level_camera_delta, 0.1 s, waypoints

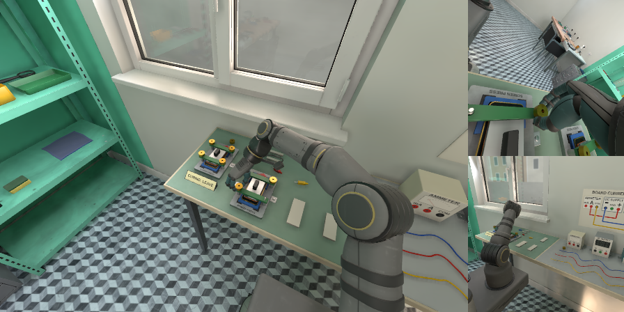R 17 533 379, 0 100 0, -90 0 -43, 20, tips 12 22 105, 18 55 106, 4 54 106. Base. Head 26 45. Camera 592, 0 71 70, 100 0 0

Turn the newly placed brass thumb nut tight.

R500500499500542500484t502517496i500488497m500496498 B500500500 E499500
